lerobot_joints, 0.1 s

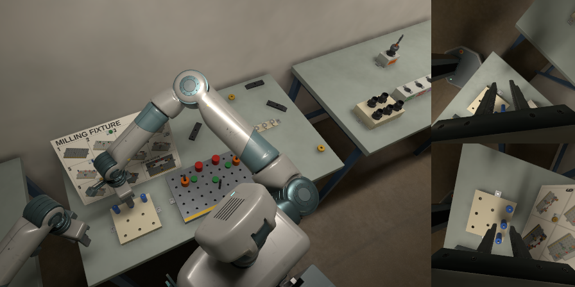R joints 109 -1 -114 99 -73 64 7, 507 103 97, 0 0 -100, 100 -9 0, 37. L joints 86 61 -75 131 95 -100 15, 452 299 158, 0 0 -100, 82 57 0, 36. Torso joints 705. Base. Camera -5 166 1136, 39 -39 -83, -66 -75 4
{"right_j1.pos": 109.0, "right_j2.pos": -0.5, "right_j3.pos": -114.4, "right_j4.pos": 98.9, "right_j5.pos": -73.2, "right_j6.pos": 64.1, "right_j7.pos": 6.7, "right_grip.pos": 29, "left_j1.pos": 85.6, "left_j2.pos": 60.9, "left_j3.pos": -75.4, "left_j4.pos": 131.1, "left_j5.pos": 95.3, "left_j6.pos": -99.6, "left_j7.pos": 15.1, "left_grip.pos": 28, "t1.pos": 705.1, "forward.pos": 0.0, "left.pos": 0.0, "turn_left.pos": 0.0}

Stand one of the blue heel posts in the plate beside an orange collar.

{"right_j1.pos": 108.8, "right_j2.pos": -0.6, "right_j3.pos": -114.6, "right_j4.pos": 98.9, "right_j5.pos": -73.6, "right_j6.pos": 63.8, "right_j7.pos": 6.8, "right_grip.pos": 29, "left_j1.pos": 85.6, "left_j2.pos": 60.9, "left_j3.pos": -75.4, "left_j4.pos": 131.1, "left_j5.pos": 95.3, "left_j6.pos": -99.6, "left_j7.pos": 15.1, "left_grip.pos": 28, "t1.pos": 705.1, "forward.pos": 0.0, "left.pos": 0.2, "turn_left.pos": 0.0}
